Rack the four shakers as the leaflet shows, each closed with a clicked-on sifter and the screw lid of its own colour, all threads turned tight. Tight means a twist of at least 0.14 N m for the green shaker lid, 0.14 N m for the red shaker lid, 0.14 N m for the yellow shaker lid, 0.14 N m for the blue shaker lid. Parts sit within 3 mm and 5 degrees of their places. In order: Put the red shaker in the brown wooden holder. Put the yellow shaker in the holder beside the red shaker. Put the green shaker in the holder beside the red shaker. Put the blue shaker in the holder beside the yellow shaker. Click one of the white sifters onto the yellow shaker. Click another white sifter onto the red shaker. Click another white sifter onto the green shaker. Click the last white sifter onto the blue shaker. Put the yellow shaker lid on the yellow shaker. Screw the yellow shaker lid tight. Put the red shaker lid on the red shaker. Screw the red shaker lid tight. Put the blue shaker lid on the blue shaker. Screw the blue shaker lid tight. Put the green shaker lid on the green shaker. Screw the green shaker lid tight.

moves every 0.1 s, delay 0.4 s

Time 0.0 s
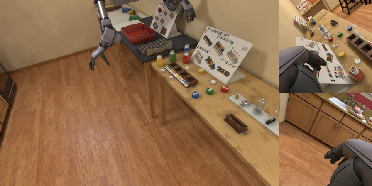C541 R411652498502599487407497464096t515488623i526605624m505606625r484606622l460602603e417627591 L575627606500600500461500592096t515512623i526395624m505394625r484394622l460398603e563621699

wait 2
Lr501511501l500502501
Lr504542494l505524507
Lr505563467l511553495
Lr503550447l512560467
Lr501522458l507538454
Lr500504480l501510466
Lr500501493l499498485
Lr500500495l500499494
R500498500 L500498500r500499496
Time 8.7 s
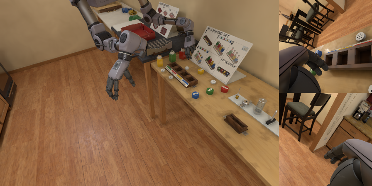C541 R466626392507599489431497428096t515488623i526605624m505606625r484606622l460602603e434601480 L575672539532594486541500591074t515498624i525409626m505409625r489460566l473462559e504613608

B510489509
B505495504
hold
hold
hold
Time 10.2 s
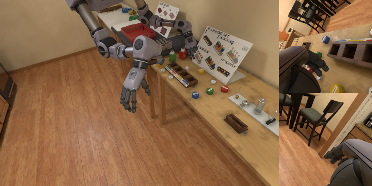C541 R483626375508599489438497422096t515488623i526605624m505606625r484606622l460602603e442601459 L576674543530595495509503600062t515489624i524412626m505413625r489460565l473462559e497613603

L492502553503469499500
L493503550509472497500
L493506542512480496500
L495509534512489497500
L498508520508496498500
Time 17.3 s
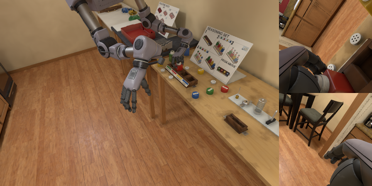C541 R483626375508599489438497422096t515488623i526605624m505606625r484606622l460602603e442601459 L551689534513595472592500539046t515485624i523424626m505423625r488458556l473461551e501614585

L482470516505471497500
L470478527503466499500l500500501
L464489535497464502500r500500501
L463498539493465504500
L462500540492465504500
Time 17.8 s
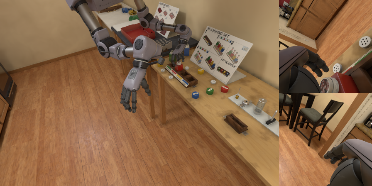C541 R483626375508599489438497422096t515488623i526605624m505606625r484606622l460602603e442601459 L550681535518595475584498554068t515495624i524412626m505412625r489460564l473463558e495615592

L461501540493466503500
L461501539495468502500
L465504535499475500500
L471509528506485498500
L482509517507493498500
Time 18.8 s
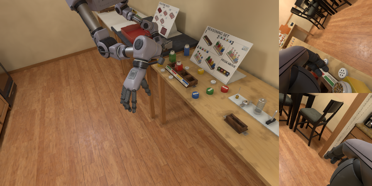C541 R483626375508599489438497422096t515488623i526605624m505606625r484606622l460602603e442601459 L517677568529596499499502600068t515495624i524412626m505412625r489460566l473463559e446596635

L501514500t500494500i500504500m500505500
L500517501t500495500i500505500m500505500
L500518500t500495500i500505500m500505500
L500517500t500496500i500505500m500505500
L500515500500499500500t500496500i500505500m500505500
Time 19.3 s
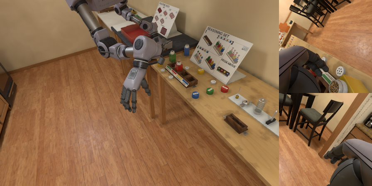C541 R483626375508599489438497422096t515488623i526605624m505606625r484606622l460602603e442601459 L517679569529596500498500600066t515494624i524413626m505412625r489460566l473463559e445596634

L500512500t500496500i500505500m500505500
L500510500t500496500i500505500m500505500
L500507500t500496500i500505500m500505500
L500504500t500496500i499505500m500505500
Li500502500m500502500
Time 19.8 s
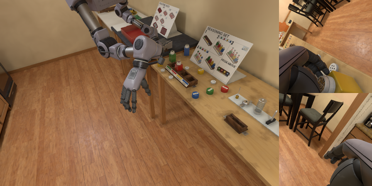C541 R483626375508599489438497422096t515488623i526605624m505606625r484606622l460602603e442601459 L517688570529596500498500600051t515486624i523420626m505421626r489460566l473463559e446599630

Lt501486498i500506499m500506498r500500498l500500499
Lt502477495i499510498m500510496r500500497l500500497
Lt503474494i499512497m500512496
Lt503473494i499514497m500514496r500500497
Lr500500497l500500498
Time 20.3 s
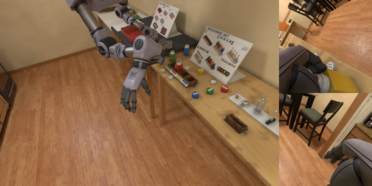C541 R483626375508599489438497422096t515488623i526605624m505606625r484606622l460602603e442601459 L517691569529596500498501600043t515484624i523426626m505426626r489460566l473463559e447601628

L500498500500501500500l500500498
L499486501500505500500r500500497l500500498
L500471501500509500500t503473493l500499498
L502457499500513500500
L505450495500517500500m500513496r500499498l500499498
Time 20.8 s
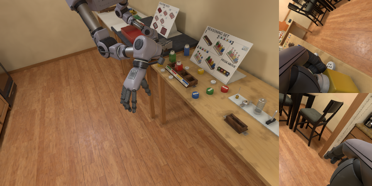C541 R483626375508599489437497422096t515488623i526605624m505606625r484606622l460602603e442601459 L517691569529596500498500600040t514482624i523427625m505426625r489460561l473463555e447601628

L512451487500519500500
L519458477500520500500
L526468466500521500500r500499499l500499499
L531479462500521500500
L534488459500521501500
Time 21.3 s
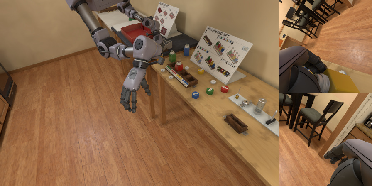C541 R483626375508599489437497422096t515488623i526605624m505606625r484606622l460602603e443601459 L518672568529596494520500598040t515482624i523426625m505426625r488459558l473461552e452594639

L535493457500521501500r500499499l500499499
L535497456500521500500
L535498456500521500500
L535499456500521500500
L534499457500520500500
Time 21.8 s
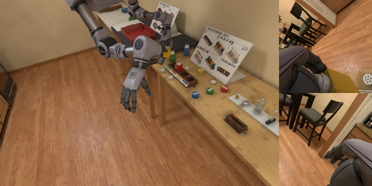C541 R483626375508599489437497422096t515488623i526605624m505606625r484606622l460602603e442601459 L533660550525596485554499584040t515482624i523426625m505426625r488458557l472460551e473604631

L534502456500519500500
L532507459500518500500
L523523471501516500500
L513538484501513500500
L504544495500507500500
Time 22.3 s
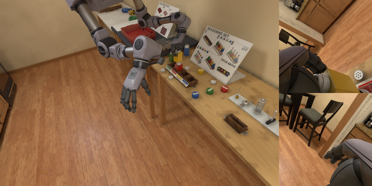C541 R483626375508599489437496422096t515488623i526605624m505606625r484606622l460602603e442601459 L550660527517595476582500558040t515482624i523426625m505426625r488457556l472460550e493615595

L501538500500502499500
L500523501
hold
hold
hold
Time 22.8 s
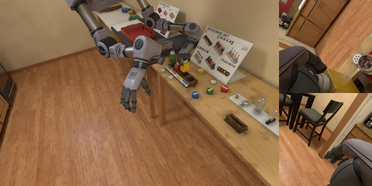C541 R483626375508599489437497422096t515488623i526605624m505606625r484606622l460602603e442601459 L558676516510596472592501538040t515482624i523426625m505426625r488457556l472460550e508610570

L500502501
L501504501
L501505501
L501507500
L500510500
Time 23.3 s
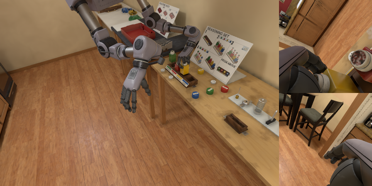C541 R483626375508599489438497422096t515488623i526605624m505606625r484606622l460602603e442601459 L558679516512596473592500539040t515482624i523426625m505426625r488457556l472460550e509609568

L500512500
L500512500
L500511500
L500509500
L500506500
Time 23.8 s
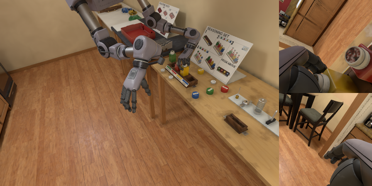C541 R483626375508599489437497422096t515488623i526605624m505606625r484606622l460602603e442601459 L559684516512596473592500539040t515482624i523426625m505426625r488457556l472460550e510608567

L500503500
hold
hold
Lt501480495i499510498m500510497
L500499500t500493499i500503499m500503499
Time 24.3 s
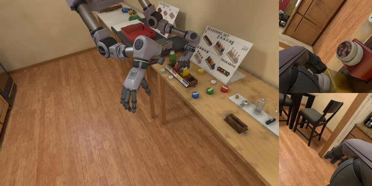C541 R483626375508599489437497422096t515488623i526605624m505606625r484606622l460602603e442601459 L559689516512596473592500539040t515482624i523426625m505426625r488457556l472460550e512607565

Lt500501500i500499500m500499500
hold
Li500499500
Lt501500500i500499500m500499500
Lt500502500i500497500m500497500
Lt500506500i501494500m500493500r500501503l500501503
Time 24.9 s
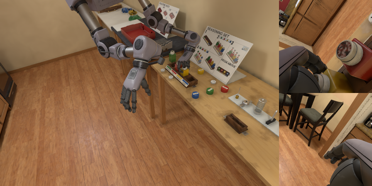C541 R483626375508599489438497422096t515488623i526605624m505606625r484606622l460602603e442601459 L559689516512596473592500539044t515484624i523425625m505425625r488457556l472460550e512607565

L499491503t500508500i501491500m500491500r500501505l501502505
L499478506t500509500i501490500m500490500r500501505l501503506
L497473514501493498500r500501505l500501505
L495473522503482494500t500503500r500501505l500500504
L491477532503474494500r500501504
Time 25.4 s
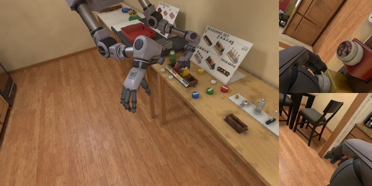C541 R483626375508599489437497422096t515488623i526605624m505606625r484606622l460602603e442601459 L559688516512596473592500539053t515488624i523420625m505420625r488458557l472460552e512607565

L490481540500468498500
L491486547497463502500
L490493550494461504500
L490496550492461505500r500500501
L490498551492460504500
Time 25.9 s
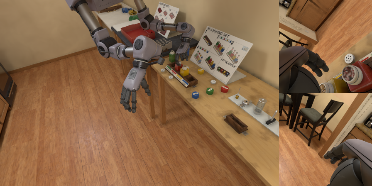C541 R483626375508599489438497422096t515488623i526605624m505606625r484606622l460602603e442601459 L556675527524595481578492562068t515495624i524412625m505412625r489460565l473462559e498615582

L490499552492459503500
L490501551492461502500
L490502552494462501500
L491504551499464500500
L491508546503469500500
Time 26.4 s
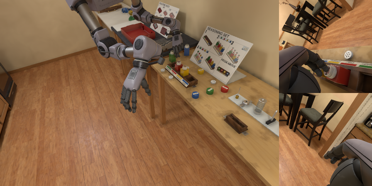C541 R483626375508599490438497422096t515488623i526605624m505606625r484606622l460602603e442601459 L552672553528596490520504598068t515495624i524412625m505412625r489460566l473462559e483609622

L493514535507482500500
L495516524509493500500
L498510512506498500500
L499504505
L500501501501500500500
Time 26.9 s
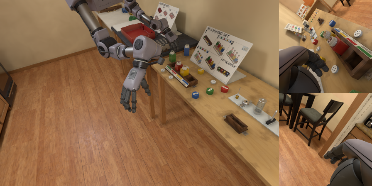C541 R483626375508599489438497422096t515488623i526605624m505606625r484606622l460602603e442601459 L547674579527596505460507592068t515495624i524412625m505412625r489460566l473462559e467596641

hold
hold
L501507500t500498500i500502500m500502500
L501514499500501500500t500495500i500505500m500505500
L501517498
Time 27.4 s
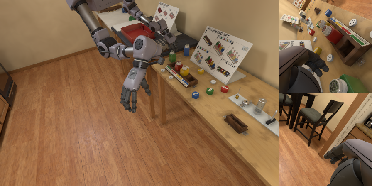C541 R483626375508599489438497422096t515488623i526605624m505606625r484606622l460602603e442601459 L546678583527596512458500591068t515495624i524412625m505412625r489460566l473462559e464596640

L500517499500501500500t500496500i500505500m500505500
L500517500t500496500i500505500m500505500
L500515500t500496500i500505500m500505500
L500512500t500496500i500505500m500505500
L500509500t500496500i500505500m500505500
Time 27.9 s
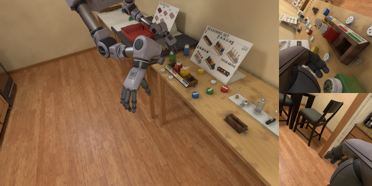C541 R483626375508599489437497422096t515488623i526605624m505606625r484606622l460602603e442601459 L546684583527596512459500591060t515491625i524416625m505416625r489460566l473462559e464599637

L500507501t500496500i500505500m500505500
L500505500t500496500i500505500m500505500
Lt500496500i500505500m500506500
Lt500494499i500502499m500502499r500500499
Lt501484498i500506499m500506498r500500497l500500498
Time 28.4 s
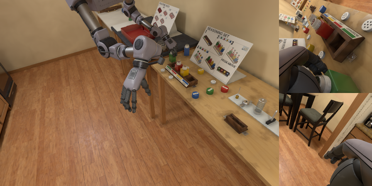C541 R483626375508599489437497422096t515488623i526605624m505606625r484606622l460602603e442601459 L546690583527596512459500591046t515485625i523424625m505424626r489460566l473462559e464602632

Lt502475494i499510497m500510496
Lt503474494i499512498m500512496r500500497l500500498
Lt503473494i499514498m500514496r500500497l500500498
L500498500500502500500i499514497l500500498
L500488499500513500500r500500497l500500498
L500477497500526500500l500500498
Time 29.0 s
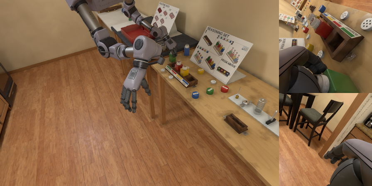C541 R483626375508599489438497422096t515488623i526605624m505606625r484606622l460602603e442601459 L546691583527596512459500591041t515483624i523427625m505426625r489460564l473462558e464603632

L501471491500536500500r500499497l500499498
L499472484500542501500
L498477477500544501500i499513497r500499498l500499498
L498483473499544501500
L498491471499544501500r500499498l500499498
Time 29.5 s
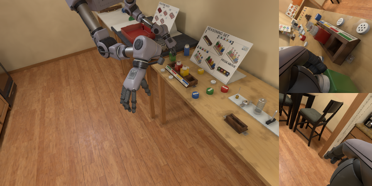C541 R483626375508599489437497422096t515488623i526605624m505606625r484606622l460602603e442601459 L546687582529595508476500597040t515483624i523427625m505427625r489460560l473462555e468599638

L499495469499545501500
L499498466500544501500
L499501465500542501500
L498505466500532501500
L498508470501520501500
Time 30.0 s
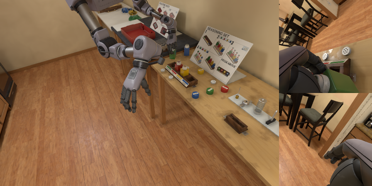C541 R483626375508599489437497422096t515488623i526605624m505606625r484606622l460602603e443601459 L545677571526595486550499587040t515483624i523427625m505427625r488458557l472461552e487597639

L498506482501510501500
hold
hold
hold
L500502500
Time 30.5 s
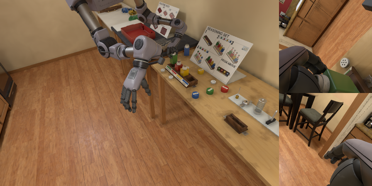C541 R483626375508599489437497422096t515488623i526605624m505606625r484606622l460602603e442601459 L543679554512595473591500541040t515483624i523427625m505427625r488458556l472460551e494611611

L500504500
L500506500
L500507500
L500510501
L500513500
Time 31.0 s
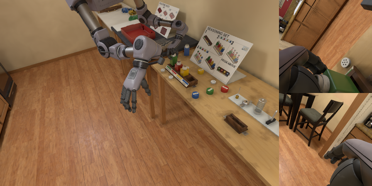C541 R483626375508599489437497422096t515488623i526605624m505606625r484606622l460602603e442601459 L543680552511596473592500538040t515483624i523427625m505427625r488458556l472460551e494612607

L500513500
L499512500
L500509500
L501506500
hold
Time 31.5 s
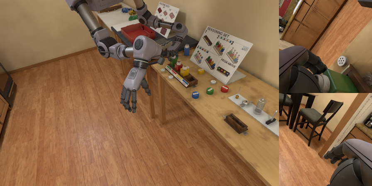C541 R483626375508599489437497422096t515488623i526605624m505606625r484606622l460602603e442601459 L543685552511596473592500539040t515483624i523427625m505427625r488458556l472460551e494613605

hold
hold
hold
hold
Lt502479496i499510498m500510497
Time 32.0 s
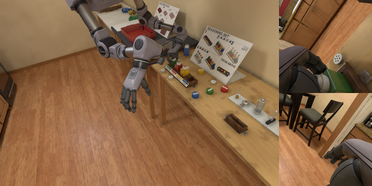C541 R483626375508599489437497422096t515488623i526605624m505606625r484606622l460602603e442601459 L543689552511596473592500539040t515483624i523427625m505427625r488458556l472460551e495613602

Lt501493499i500503499m500503499
Lt500501500i500499500m500499500
hold
Lt500501500i500499500
Lm500499500
L500499500t500502500i500497500m500497500
Lt500506500i501494500m500492500r500501503l500501502
L500490500500496500500t500508500i501491500m500491500r500502506l500501504
L500476500500492500500t500509500i501489500m500490500r500503506l500501504
L503465505503487499500t500505500r500501506l500501505
L507460510507483499500r500500504l500501504
L516469521510480500500r500500503l500501503
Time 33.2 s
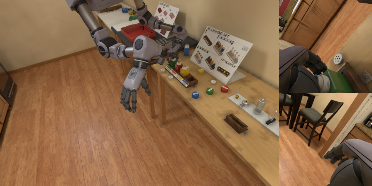C541 R483626375508599489438497422096t515488623i526605624m505606625r484606622l460602603e442601459 L543689552511596473592500539050t515487625i523423625m505422626r488458556l472460551e494613603

L525485532511479501500r500500502
L530496540508478501500l500500501
L532499543503478500500
L532500544500478499500
L532500544499478499500
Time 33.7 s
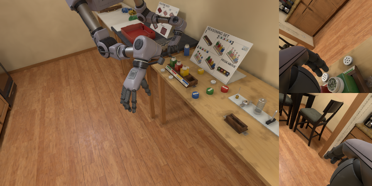C541 R483626375508599489438497422096t515488623i526605624m505606625r484606622l460602603e442601459 L547673557518597485580494560068t515495625i524412625m505412626r489460565l473462558e493609617

L532500543498479498500
L532500543498480498500
L531501543496481496500
L529503542494484494500
L524510537493490492500
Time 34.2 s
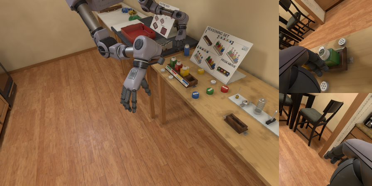C541 R483626375508599489438497422096t515488623i526605624m505606625r484606622l460602603e442601459 L563672579519598500551490586068t515495625i524412625m505412626r489460566l473462559e502595635

L518518528492496492500
L509517515494500494500
L504509505
L501502501500500499500
hold
